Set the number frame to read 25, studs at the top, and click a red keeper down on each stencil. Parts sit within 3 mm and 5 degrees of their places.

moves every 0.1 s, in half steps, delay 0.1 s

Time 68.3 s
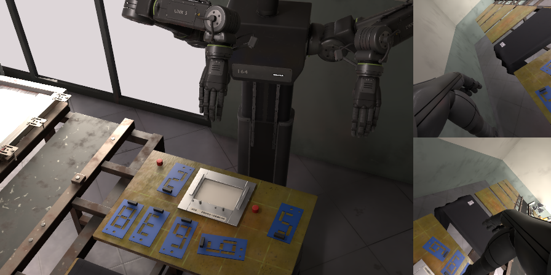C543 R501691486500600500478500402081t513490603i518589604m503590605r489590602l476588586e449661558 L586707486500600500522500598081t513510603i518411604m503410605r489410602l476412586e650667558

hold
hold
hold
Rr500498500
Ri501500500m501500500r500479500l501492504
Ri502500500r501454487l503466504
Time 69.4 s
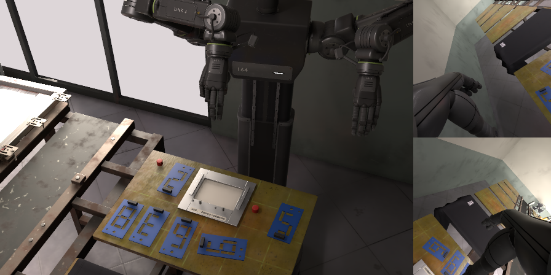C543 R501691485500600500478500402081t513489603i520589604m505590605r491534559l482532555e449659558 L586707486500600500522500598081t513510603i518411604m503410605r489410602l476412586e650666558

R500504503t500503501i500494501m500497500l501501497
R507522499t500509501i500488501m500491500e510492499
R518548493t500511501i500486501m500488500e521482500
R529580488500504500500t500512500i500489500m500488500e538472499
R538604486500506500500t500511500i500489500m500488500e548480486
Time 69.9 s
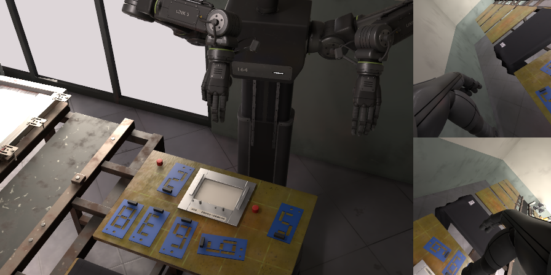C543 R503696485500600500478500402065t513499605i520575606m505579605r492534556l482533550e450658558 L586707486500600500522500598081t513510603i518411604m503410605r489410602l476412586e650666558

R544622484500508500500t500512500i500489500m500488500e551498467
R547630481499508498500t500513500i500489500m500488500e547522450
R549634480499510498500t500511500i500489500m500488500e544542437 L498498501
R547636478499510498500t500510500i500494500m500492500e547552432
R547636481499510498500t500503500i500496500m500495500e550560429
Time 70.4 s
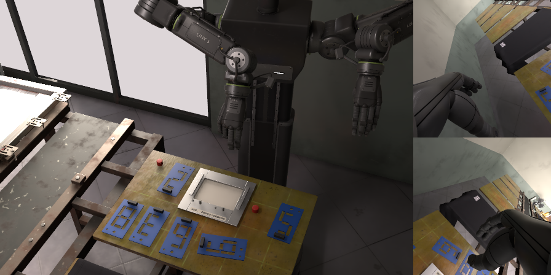C543 R512720480500600501473500404030t513517605i520558606m505560605r492534556l482533550e459659552 L587707486500600500522500598081t513510603i518411604m503410605r489410602l476412586e650666558

R548636483499510498500t500504500m500497500e546578427
R550636482497510500500t500504499i500496499m500497499
R550636482499510498500t501515496i499492498m500492497r500500498l500500498
R549636480497508500500t500503499i500499499m500498499r500500499l500500499e555600438
R549636480499508498500t500497501i501503501m500502501r500500501l500499500e557608444
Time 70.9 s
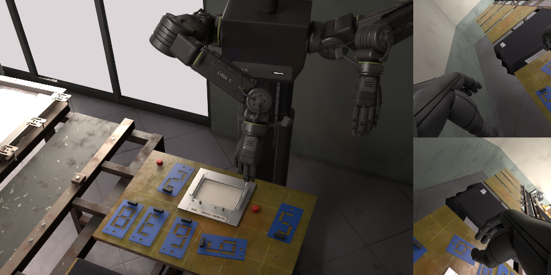C543 R522748476500600500466500406010t513529603i519551604m505552604r492534555l482533549e469673538 L586707486500600500522500598081t513510603i518411604m503410605r489410602l476412586e650666558

R550636482499508498500i501505501r500500501l500500501e558616451
R550634482499510498500e555632459
R550632482497510500500e549650469
R549626480497510500500e549660480 Le499498498
R549614480e552652493
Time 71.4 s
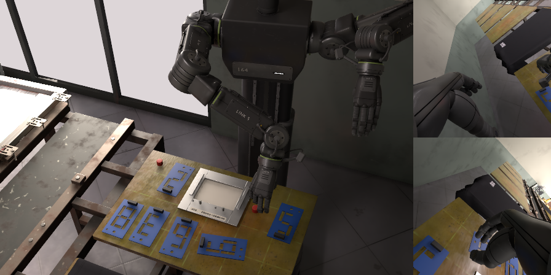C543 R532775471500600501460501408020t513523604i520556605m505556605r492534555l482533550e480696529 L586707486500600500522500598081t513510603i518411604m503410605r489410602l476412586e650666558

R544598481497506500500e554634505
R541576484e556608510
R532556486e550582513
R520532493e532550510
hold
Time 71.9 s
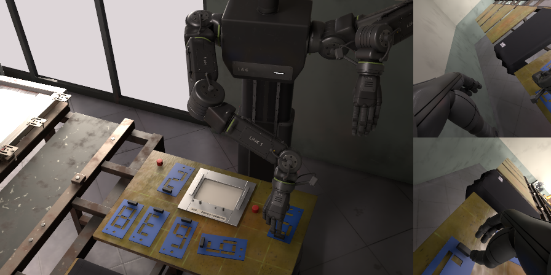C543 R542792467500600500458500409020t513523604i520556605m505556605r492534555l482533550e490721529 L586707486500600500522500598081t513510603i518411604m503410605r489410602l476412586e650665558

R500504500500500500500
hold
hold
hold
hold
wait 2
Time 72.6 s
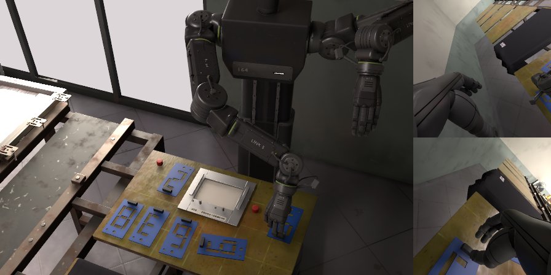C543 R542793467500600500458500409020t513523604i520556605m505556605r492534555l482533550e492724529 L586707486500600500522500598081t513510603i518411604m503410605r489410602l476412586e650665558

R495496504
hold
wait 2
R498500504
R497510503e504518505
R495524504e502532509
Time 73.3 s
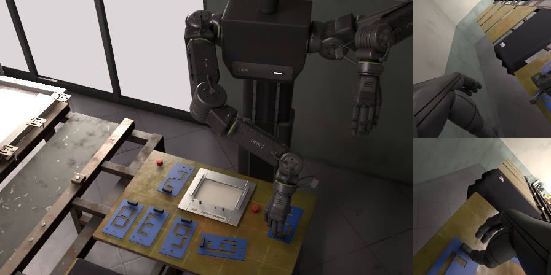C543 R542793467500600500458500409020t513523604i520556605m505556605r492534555l482533550e492724529 L586707486500600500522500598081t513510603i518411604m503410605r489410602l476412586e650665558

R494532502e506540510
R494536502e507540512
R497530503e512536511
R500524503t500503500i500497500m500497500e509530511
R500516503t500506500i500495500m500495500e508524509
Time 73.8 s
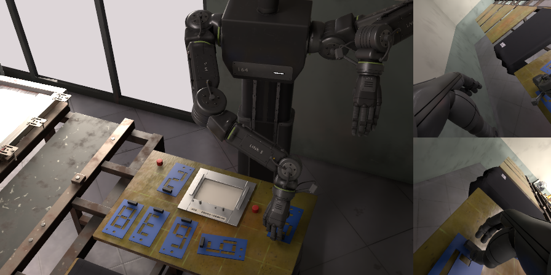C543 R541799467500600500458500409020t513523604i520556605m505556605r492534555l482533550e493731531 L586707486500600500522500598081t513510603i518411604m503410605r489410602l476412586e650665558

Ri500495500m500495500e506522508
R497502503t500505500i500495500m500495500
Rt500505500i500495500m500495500
Ri500495500m500495500
Rt500503499i499498499m500499499
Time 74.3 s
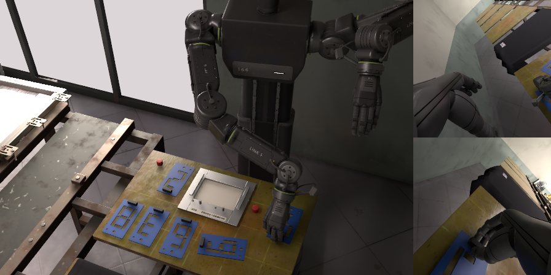C543 R542801467500600500458500409008t513529605i520549606m506549606r492534555l482533550e493734533 L586707486500600500522500598081t513510603i518411604m503410605r489410602l476412586e650665558

R498500504t500509496i499496498m499497497r500500499l500500499
Rt501515494i498494497m499494496r500500497l501500498
Rt501516494
Rt502514495i499493498r500500498l501500498
R497488503r500500498l500500498
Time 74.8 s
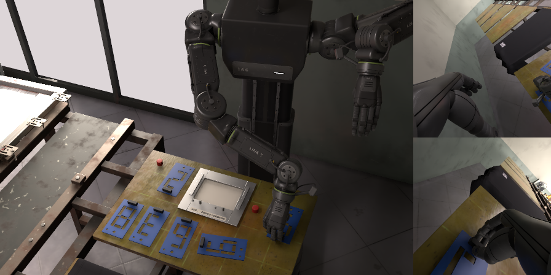C543 R542801467500600500458500409006t513530604i520548605m505549605r492534553l482533548e493734533 L586707486500600500522500598081t513510603i518411604m503410605r489410602l476412586e650665558

R497468503r500500498l500500498
R492442509500496500500i498493497r500500498l500500498
R484420524500484500500
R471420537500468500500t501514495r500500498l500501498e409452488
R462440548500448500500e388446495
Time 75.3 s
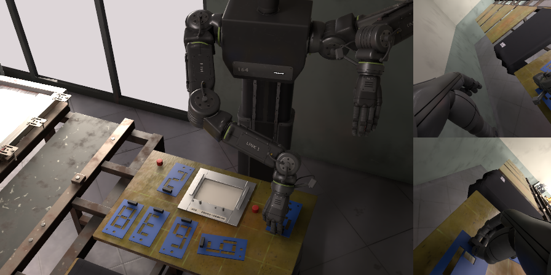C543 R540792468500600500461500408006t513530604i519548605m505548605r492533550l482533545e488731531 L587707486500600500522500598081t513510603i518411604m503410605r489410602l476412586e650665558

R459464553500432500500e383452504
R457484555500422500500m500494498r500501499l500501499e382462516
R459494553502418499500e393474522
R460498552502418499500e398474528
R461498553502418499500
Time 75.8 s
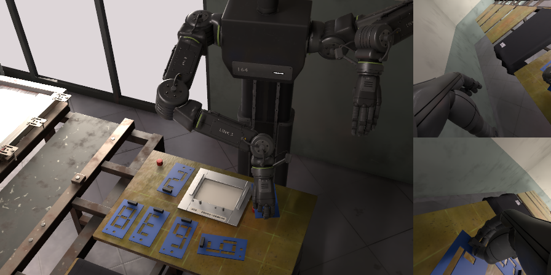C543 R533787478500600499508499400006t513530604i519548605m505548605r492534548l482535544e466723532 L586707486500600500522500598081t513510603i518411604m503410605r489410602l476412586e650665558

R461498553502418499500r500501499l500500499
R460498552502418499500
R460498552502418499500
R460498552502418499500e453448522
R460498552500418500500e466440516
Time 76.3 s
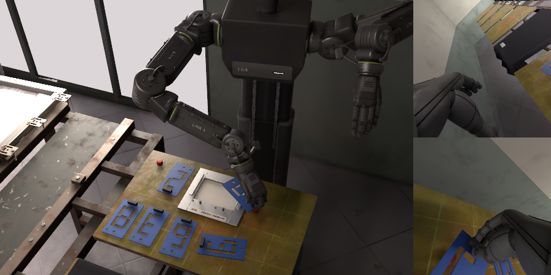C543 R525787488500600500560500420006t513530604i519548605m505548605r492535547l482535543e449717538 L586707486500600500522500598081t513510603i518411604m503410605r489410602l476412586e650666558

R460498549500418500500e472442513
R460498549499418498500e471468519 Le496500495
R461496546500420497500e467508526
R462496548500418497500e462536529 Le499500496
R462498551502418499500e466552531
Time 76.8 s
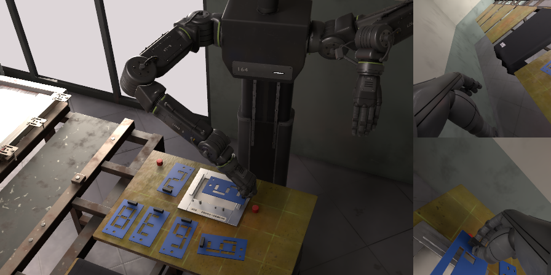C543 R517787497499600499593501464006t513530604i519548605m505548605r492535547l482535543e442709542 L587707486500600500522500598081t513510603i518411604m503410605r489410602l476412586e650665558

R460500552502416499500e477546522
R463498552502416499500
R463498552502416499500
R463498549502418499500
R462498551502418499500
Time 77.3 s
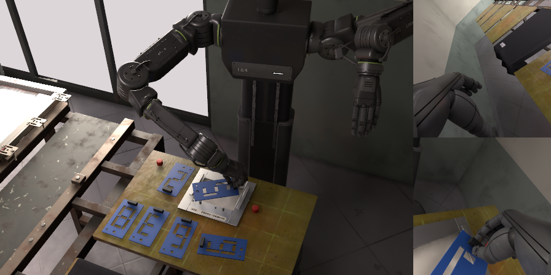C543 R510787507499600499598501520006t513530604i519548605m505548605r492535547l482535543e437717547 L586707486500600500522500598081t513510603i518411604m503410605r489410602l476412586e650666558

R462500551502418499500e506508498
R462500551502418499500e509500492
R462500551501416502500e514484486
R462500551501416502500e519466479
R460500552501422502500e517452480
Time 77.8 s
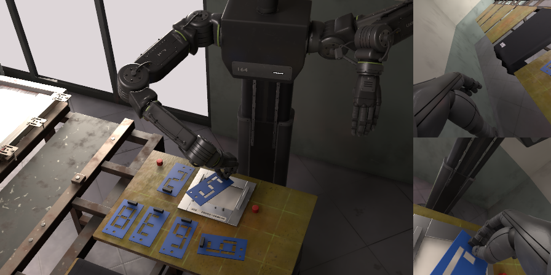C543 R502787516500600499572500569006t513530604i519548605m505548605r492535547l482535543e437718547 L586707486500600500522500598081t513510603i518411604m503410605r489410602l476412586e650666558

R457506557501430502500e514444483
R460512552501446502500e510450487
R468522540501466502500e509468489
R479522525e509484492
Re506494495
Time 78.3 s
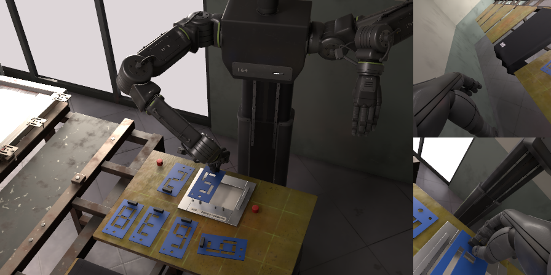C543 R495789525500600499540500592006t513530604i519548605m505548605r492535547l482535543e439709544 L586707486500600500522500598081t513510603i518411604m503410605r489410602l476412586e650666558

hold
R498502504
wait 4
R500500503
hold
hold
R501506504
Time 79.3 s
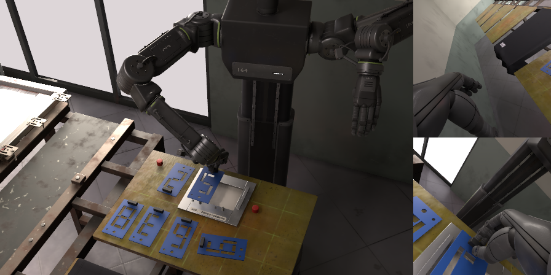C543 R494791526500600500539500592006t513530604i519548605m505548605r492535547l482535543e440708544 L586707486500600500522500598081t513510603i518411604m503410605r489410602l476412586e650666558

R501514504
R501518504
R501516504
R501514504
R500512503
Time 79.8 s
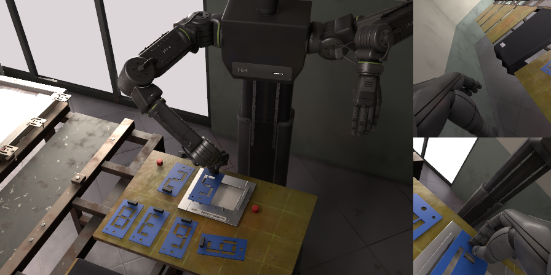C543 R495793527500600500539500592006t513530604i519548605m505548605r492535547l482535543e441710543 L586707486500600500522500598081t513510603i518411604m503410605r489410602l476412586e650666558

R500512503
R500512503
R500512503
R500512503
R500510503i500494498m499493497r499501499
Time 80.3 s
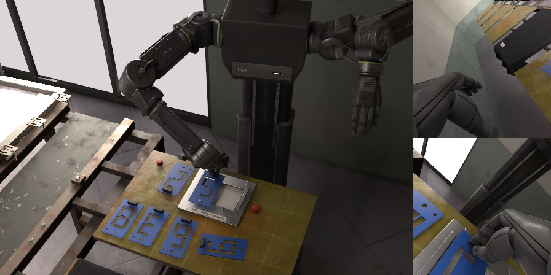C543 R495796527500600500539500592006t513530604i519548605m505548605r492535547l482535543e441712543 L586707486500600500522500598081t513510603i518411604m503410605r489410602l476412586e650666558

hold
hold
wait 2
R498502501
R497506503
R497510503
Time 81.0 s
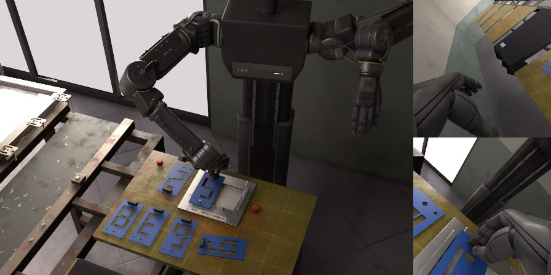C543 R495797527500600500539500592006t513530604i521548605m504548605r491536547l481535542e441713543 L586707486500600500522500598081t513510603i518411604m503410605r489410602l476412586e650666558

R500510503t501511497i499496499m500495498
R500508503t500504499i500499499m500498499
Rt500499500i500501500m500501500
Rt500499500i500501500m500501500
Rt500498500i500502500m500502500
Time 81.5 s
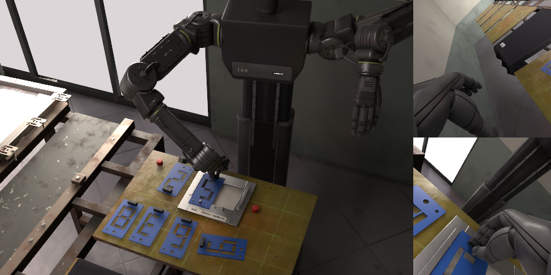C543 R495799527500600500539500592008t512529605i521549605m505549605r491536547l481535542e442714543 L586707486500600500522500598081t513510603i518411604m503410605r489410602l476412586e650666558

Rt500498500i500502500m500503500
Rt500495500i500505500m500505500r500499501l500500501
Rt500495500i500505500m500505500
Ri499504500r500500504l500499503
Rr500499503l501498505
R498488501m501500500r500499506
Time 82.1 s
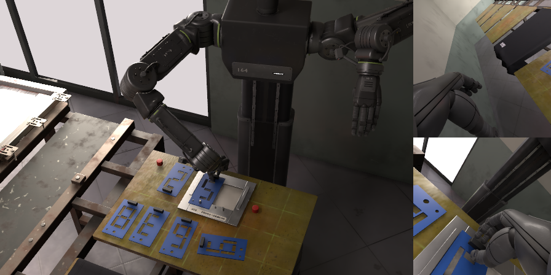C543 R495799527500600500539500592020t512523605i520555605m505555605r491535548l481535544e442714543 L586707486500600500522500598081t513510603i518411604m503410605r489410602l476412586e650666558

R497466503l500500503
R482444497r500500504l500500501e483464511
R457428489500502500500l500500501e468454521
R424434481l501500501e460456534
R395456471500504500500e456476537
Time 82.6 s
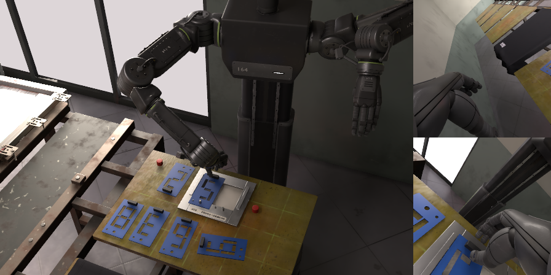C543 R493792526500600500539500592021t512523605i520556605m506555605r491534555l481533549e439709544 L586706486500600500522500598081t513510603i518411604m503410605r489410602l476412586e650665557

R377480465500504500500l501500501e463480534 Le497494497
R370496463500506500500e475486523
R375508464e486492514
R389518468500504500500e497498503
R411528475e503508497
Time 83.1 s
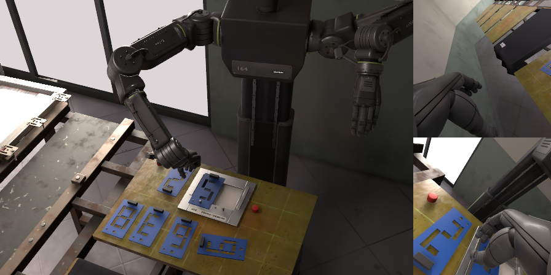C543 R470787519501600500542500591021t512523605i520556605m506555605r491534556l482533550e432705551 L586707486500600500522500598081t513510603i518411604m503410605r489410602l476412586e650665557

R432534481e511512488
R454530489
R475520495
hold
hold
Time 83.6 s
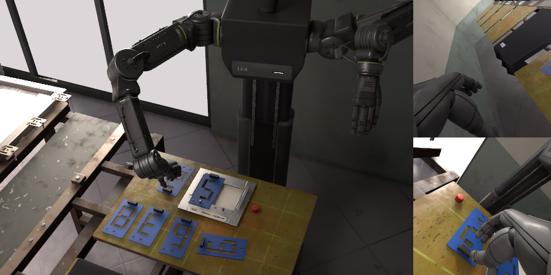C543 R457793515501600500543499590021t512523605i520556605m506555605r491534556l482533550e433707550 L586707486500600500522500598081t513510603i518411604m503410605r489410602l476412586e650665558

hold
hold
R498518501498502501500
R498536501
R498544501
R500540503t500503500i500498500m500497500
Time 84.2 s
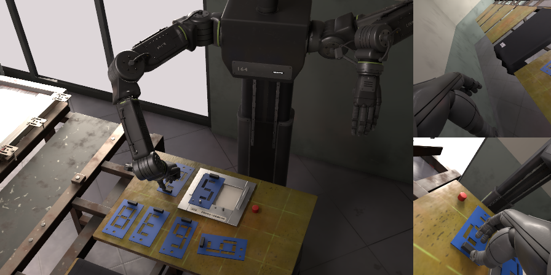C543 R456796515500600500544500590021t512523605i520556605m506555605r491534556l482533550e433708550 L586707486500600500522500598081t513510603i518411604m503410605r489410602l476412586e650665558

R500528503t500505500i500496500m500495500
Rt500505500i500496500m500495500
R500506503t500505500i500495500m500495500
Rt500505500i500495500m500495500
Rt500505500i500495500m500495500
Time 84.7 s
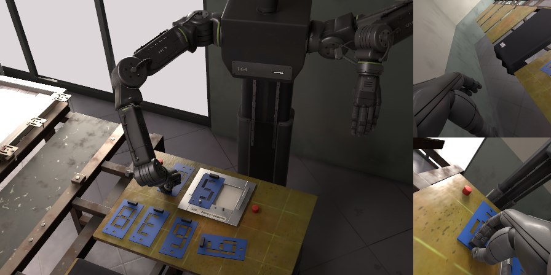C543 R456801515500600500544500590010t512528605i520551605m506550605r491534556l482533550e434712549 L586707486500600500522500598081t513510603i518411604m503410605r489410602l476412586e650665558

Rt500500499i500495500m499500500
Rt500505499i500499500m499498499
Rt501511496i499497498m499496497r500500499l500500499
Rt502517494i499495497m500493496r500500497l500500498
Rt502517494i499493497m500492497
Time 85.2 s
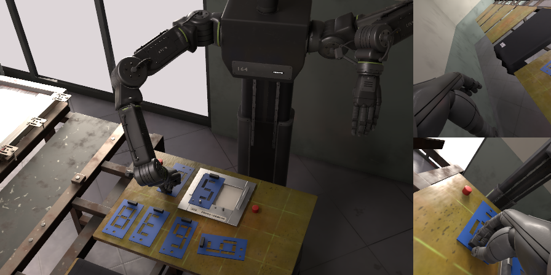C543 R456801515500600499544500590007t512529605i520548606m505548605r491534555l482533550e434712549 L586707486500600500522500598081t513510603i518411604m503410605r489410602l476412586e650665557

R500488503m500492497l501500498
R500470503i498493498r500500498l501500498e499478498
R508446504500506500500r500500498
R519426504500514500500
R531426505500532500500r500500498l500500498
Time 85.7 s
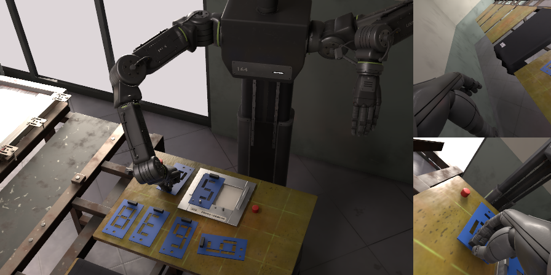C543 R456798515500600499544501590005t513530604i520548605m506548606r491534552l483533546e434709549 L586707486500600500522500598081t513510603i518411604m503410605r489410602l476412586e650666558

R539440506500550500500
R542464506502566499500
R544480505502574499500t501515495i499492497r500501498l500501499e468504537
R544490505502578499500e464520544
R545496504502578499500e459532553
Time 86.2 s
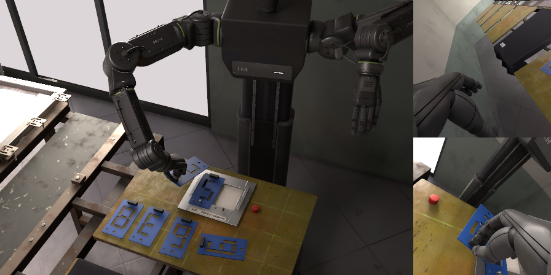C543 R464787515499600499571501570005t513531604i520548606m506548606r492534549l482533544e428704555 L586707486500600500522500598081t513510603i518411604m503410605r489410602l476412586e650666558

R544498505500578497500
R544498505499580498500m499491496r500501499l500501499
R545498507499580498500
R546498505499580498500
R546498505499578498500e478500536
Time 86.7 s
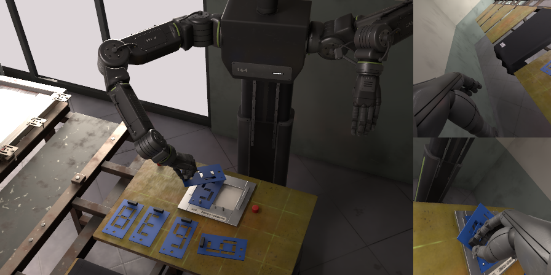C543 R472787516498600500597501524005t513531605i520548605m506548606r492536548l482535543e421707565 L586707486500600500522500598081t513510603i518411604m503410605r489410602l476412586e650666558

R546500505499578498500e482498534
R545500504499578498500e485504529 Le499496498
R546500505497580497500e487506522
R546498505497580497500e491514518 Le497498497
R548498507497578497500e493524514 Le500498500
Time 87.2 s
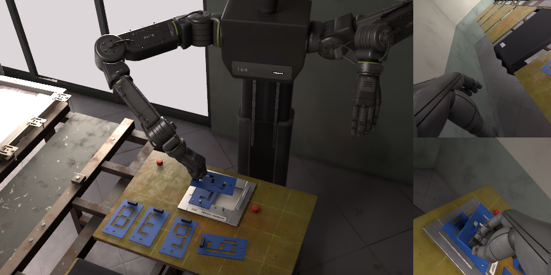C543 R481787516498600501595502470005t513530605i520548605m506548606r492536548l482535543e418707571 L586707486500600500522500598081t513510603i518411604m503410605r489410602l476412586e650666558

R549498508497578497500
R549498506497578497500
R548496504497578497500
R547496500496580498500
R545496501496580498500
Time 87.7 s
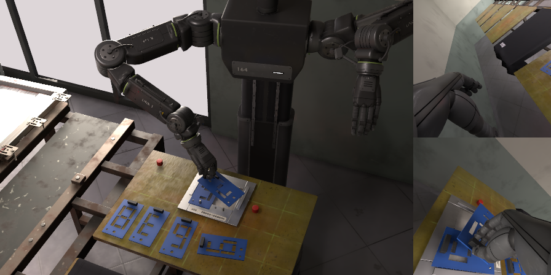C543 R490787518499600501567502426005t513530605i520548605m506548606r492536548l482535543e417714573 L586707486500600500522500598081t513510603i518411604m503410605r489410602l476412586e650665558

R545496501496582498500e535560455
R547498503496580498500e548552439
R545498504497580500500e559546427
R546500505499576498500e572512405
R548500507500572500500e598430365
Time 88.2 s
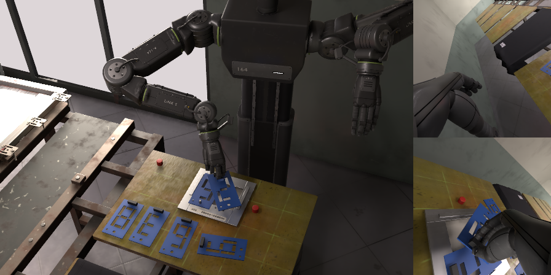C543 R499787518500600500519500402005t512530605i520548605m506548606r492536548l482535543e424726564 L586707486500600500522500598081t513510603i518411604m503410605r489410602l476412586e650665558

R545502507500568500500e636358341
R541504505500566503500e673326346
R538508502500564506500e688352378
R527514501499548508500e651408422
R518520503500530506500e599466459
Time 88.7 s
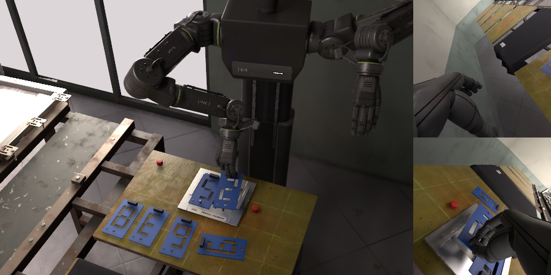C543 R510788519503600500473501404005t512530605i520548605m506548606r492536548l482535543e450706537 L586707486500600500522500598081t513510603i518411604m503410605r489410602l476412586e650665558

R508518504e554492480
R500510503e520502493
Re509502498
hold
hold
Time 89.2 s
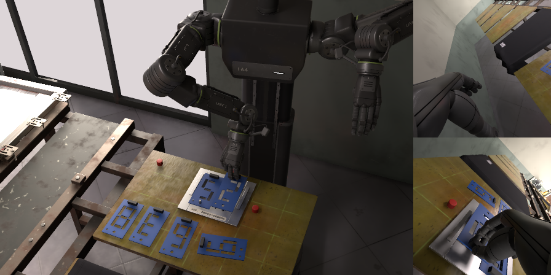C543 R512791519501600500460500408005t512530605i520548605m506548606r492536548l482535543e462701532 L586707486500600500522500598081t513510603i518411604m503410605r489410602l476412586e650665558

hold
R498504504
R497508505
R497510505
R497510503
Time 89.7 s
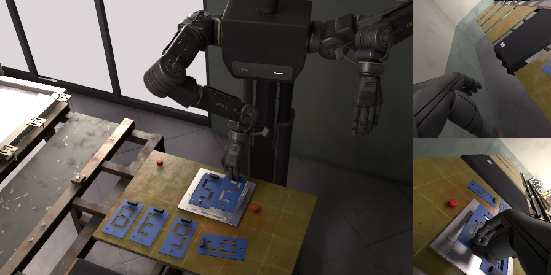C543 R512791519500600500460500408005t512530605i520548605m506548606r492536548l482535543e463702532 L587707486500600500522500598081t513510603i518411604m503410605r489410602l476412586e650666558

R498510504
R500512503
R498514504
R498514504
hold
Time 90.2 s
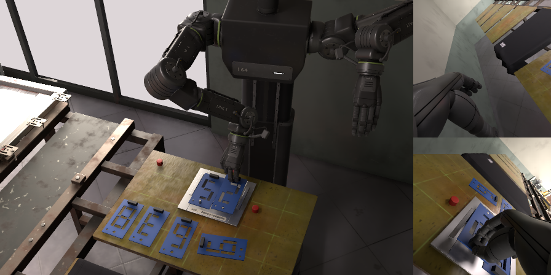C543 R512794519500600500460500408005t512530605i520548605m506548606r492536548l482535543e463704532 L586707486500600500522500598081t513510603i518411604m503410605r489410602l476412586e650666558

hold
hold
hold
R500508503t502514495m499490495r500501499
R500518503
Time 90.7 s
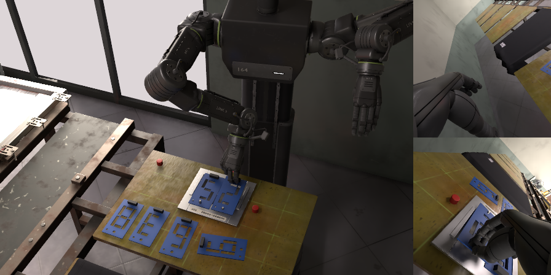C543 R512795519500600500460500408005t512530605i520548605m506548606r492536548l482535543e463705531 L586707486500600500522500598081t513510603i518411604m503410605r489410602l476412586e650666558

R501522504
R501520504t501511496i498494497m499493496e512514495
R500514503t500504499i499498499m500498499
R500510503t500499500i500501500m500501500
Ri501502500m500502500
